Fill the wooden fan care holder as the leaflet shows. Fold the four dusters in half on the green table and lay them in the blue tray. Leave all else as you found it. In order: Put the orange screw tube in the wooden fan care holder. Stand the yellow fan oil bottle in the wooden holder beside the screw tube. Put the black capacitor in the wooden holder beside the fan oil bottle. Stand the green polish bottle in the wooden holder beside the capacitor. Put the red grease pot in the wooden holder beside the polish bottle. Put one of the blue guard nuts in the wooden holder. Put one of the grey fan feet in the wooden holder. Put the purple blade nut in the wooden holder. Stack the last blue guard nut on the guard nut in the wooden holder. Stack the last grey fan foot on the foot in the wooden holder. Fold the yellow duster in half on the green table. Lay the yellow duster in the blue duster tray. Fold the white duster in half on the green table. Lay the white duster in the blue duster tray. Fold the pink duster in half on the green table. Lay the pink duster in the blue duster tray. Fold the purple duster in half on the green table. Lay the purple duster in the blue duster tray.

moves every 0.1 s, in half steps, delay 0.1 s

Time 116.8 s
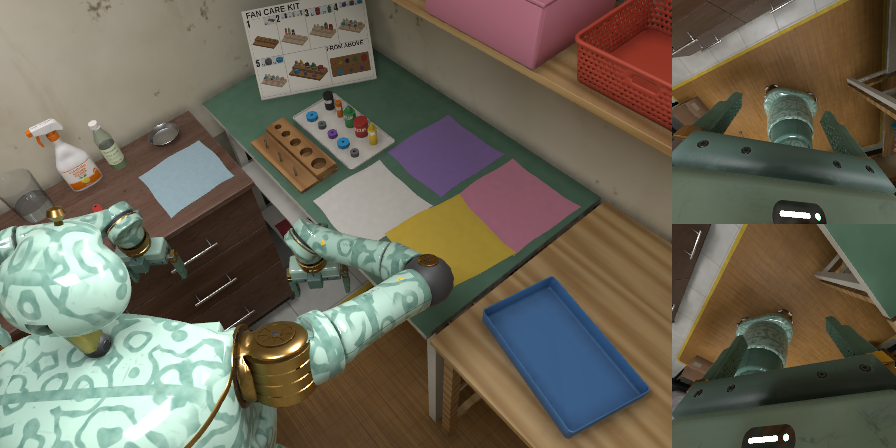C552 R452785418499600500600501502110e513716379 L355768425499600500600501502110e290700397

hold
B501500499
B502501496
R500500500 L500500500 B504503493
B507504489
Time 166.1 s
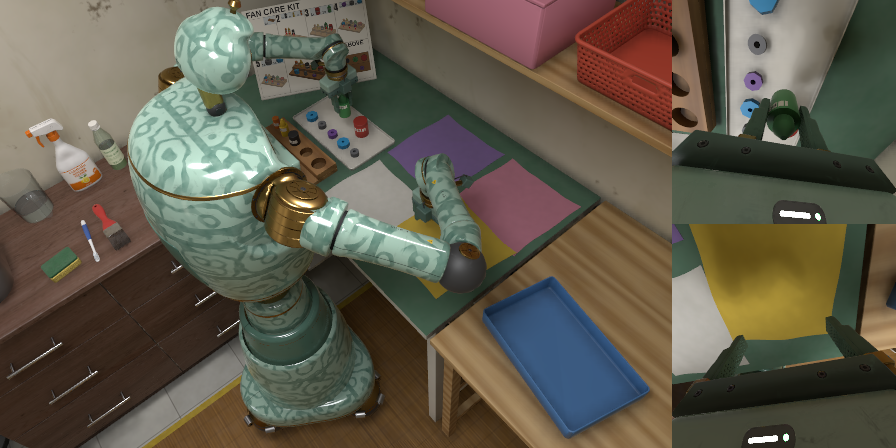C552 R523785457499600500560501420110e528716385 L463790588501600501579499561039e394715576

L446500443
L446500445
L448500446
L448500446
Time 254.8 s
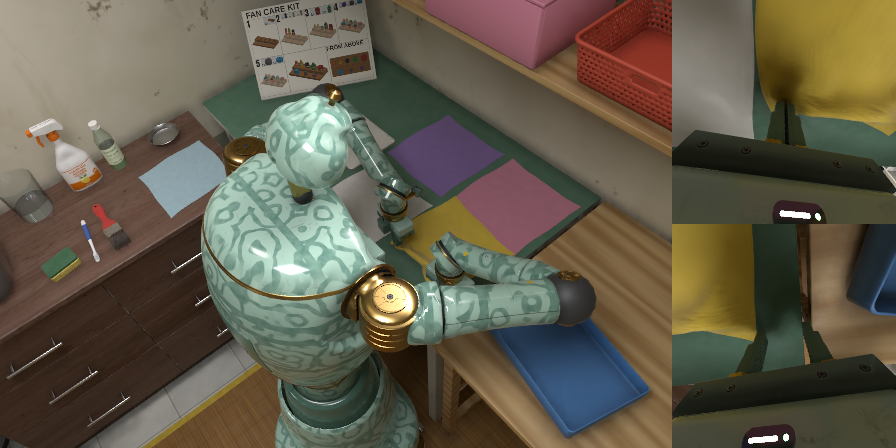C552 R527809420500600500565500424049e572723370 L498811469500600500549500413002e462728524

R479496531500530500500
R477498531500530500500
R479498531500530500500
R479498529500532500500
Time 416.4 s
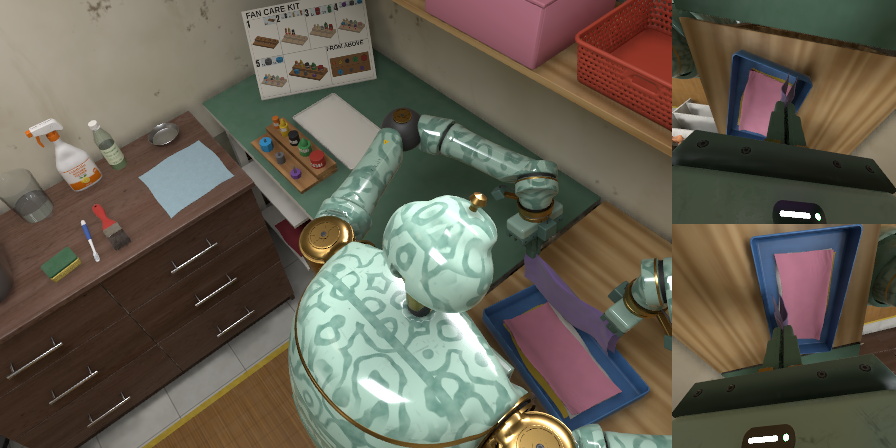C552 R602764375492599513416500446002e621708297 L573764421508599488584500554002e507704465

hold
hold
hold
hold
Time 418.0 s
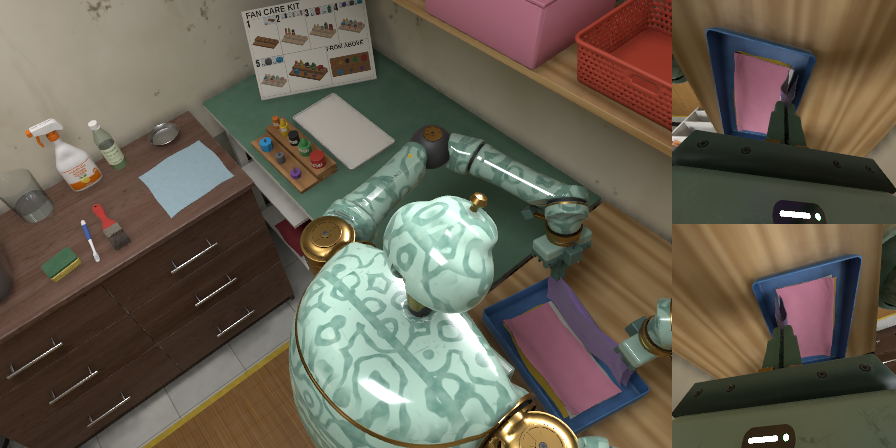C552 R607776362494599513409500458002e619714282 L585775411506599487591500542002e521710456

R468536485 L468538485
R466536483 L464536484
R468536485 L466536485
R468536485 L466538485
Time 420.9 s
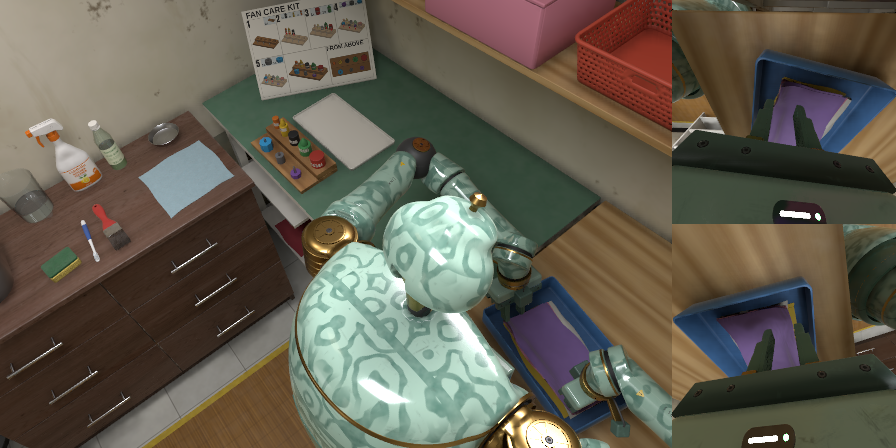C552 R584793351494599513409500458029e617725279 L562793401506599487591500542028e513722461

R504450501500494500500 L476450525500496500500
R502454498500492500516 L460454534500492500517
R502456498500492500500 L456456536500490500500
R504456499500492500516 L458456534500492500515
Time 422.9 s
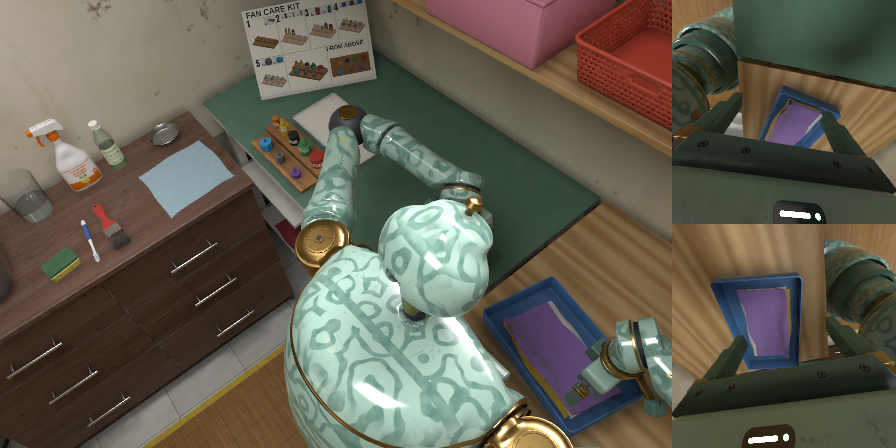C552 R584765348491599512418500443110e614710273 L536765418508599487582501557109e478705473

B446500501
B441500501
B439500501
B441500500
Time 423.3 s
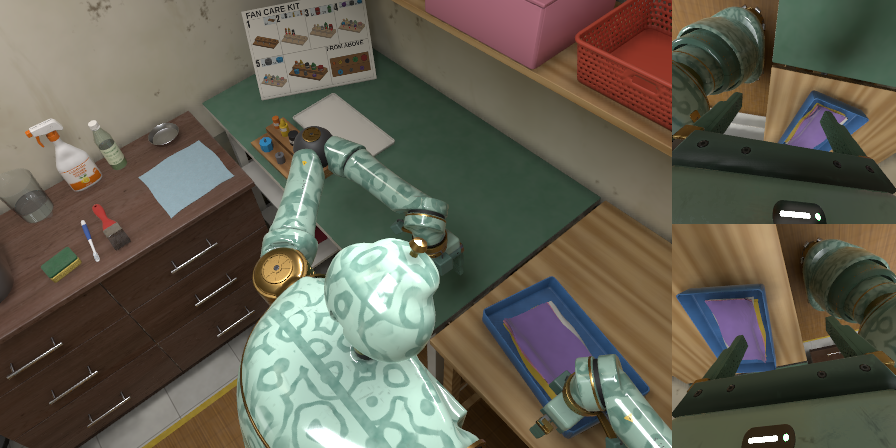C552 R564765333492599513418500443110e596710259 L516765403508599487582500557109e460705459

B447500500
B456500501
B467500501
B480500500
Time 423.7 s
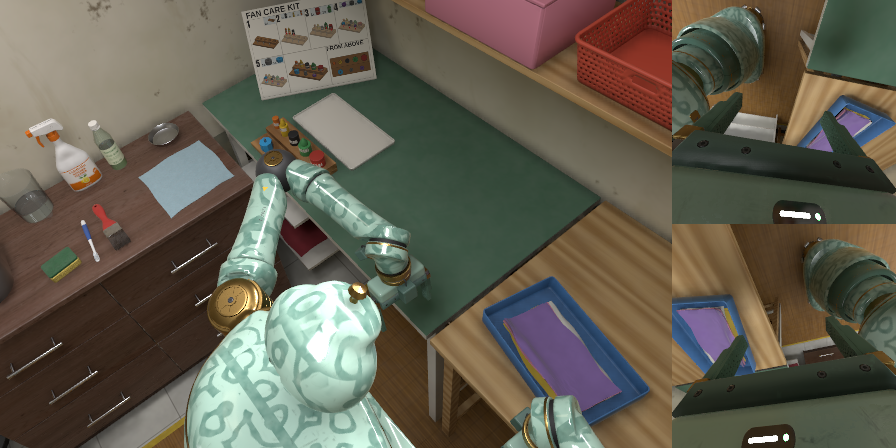C552 R547765319492599513418501443110e578710245 L499765389509599488582500557109e442705445

hold
hold
hold
hold
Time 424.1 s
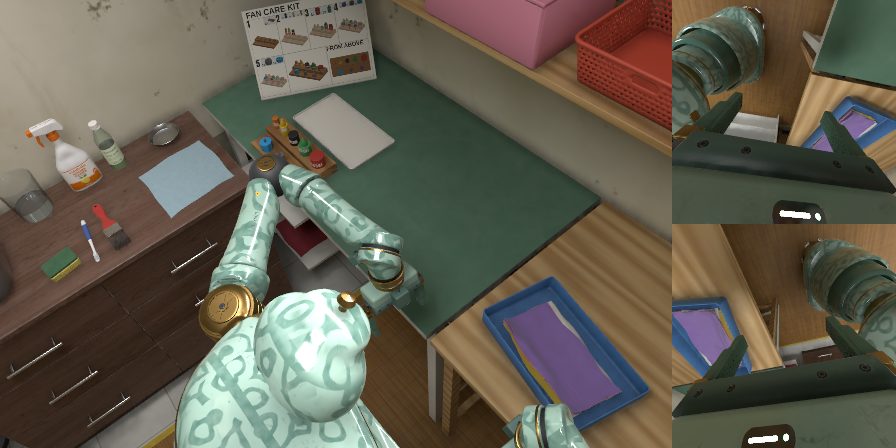C552 R545765318492599513418500443110e574710242 L497765388508599487582500557109e438705441

hold
hold
hold
hold
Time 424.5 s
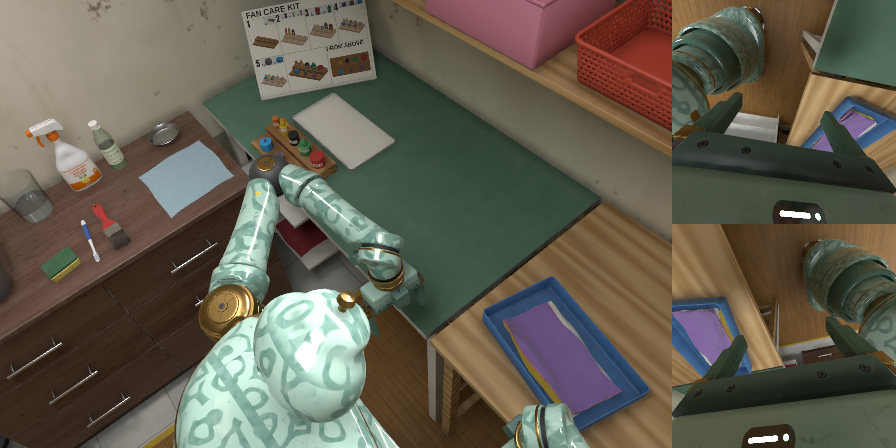C552 R545765317492599513418501443110e574710242 L497765387508599487582500557109e438705442

hold
hold
hold
hold
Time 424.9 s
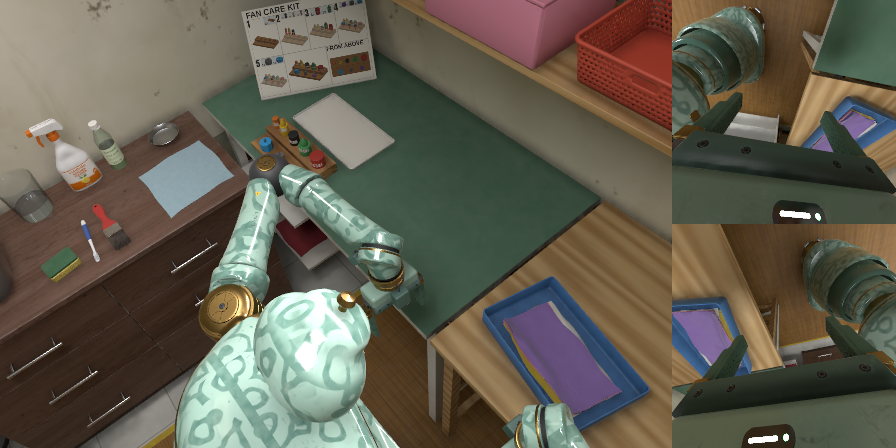C552 R545765317492599513418501443110e574710242 L497765387508599487582500557109e438705441

hold
hold
hold
hold
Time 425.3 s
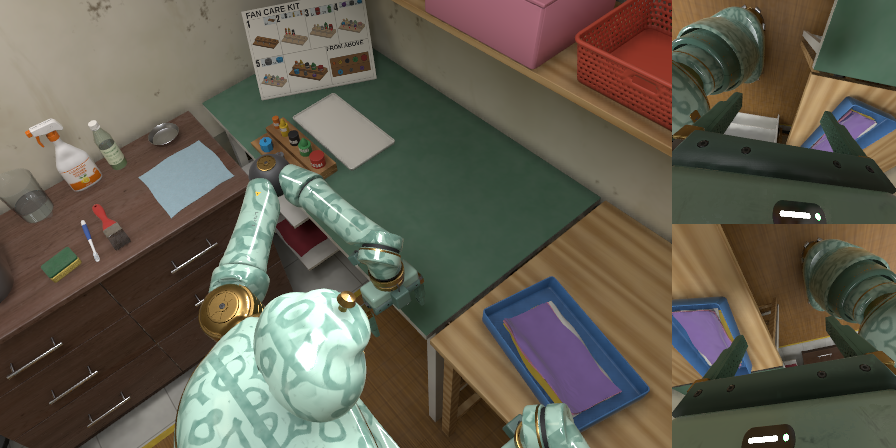C552 R545765317492599513418501443110e574710242 L497765387508599487582500557109e438705441

hold
hold
hold
hold
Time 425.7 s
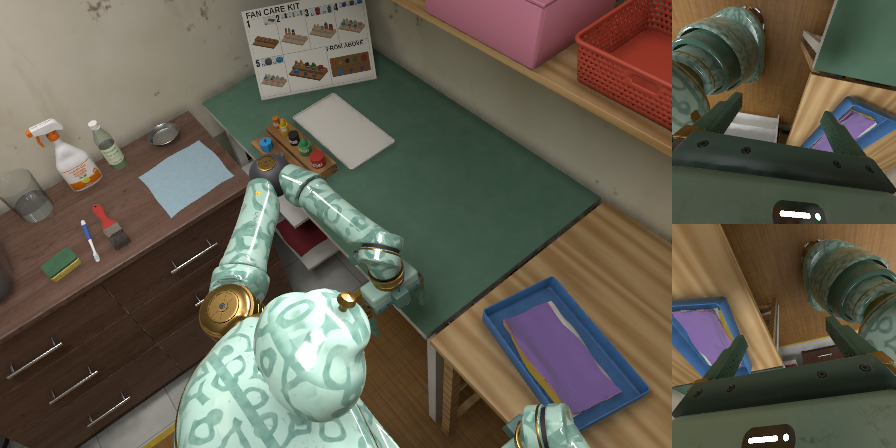C552 R545765317492599513418501443110e574710242 L497765387508599487582500557109e438705441

done
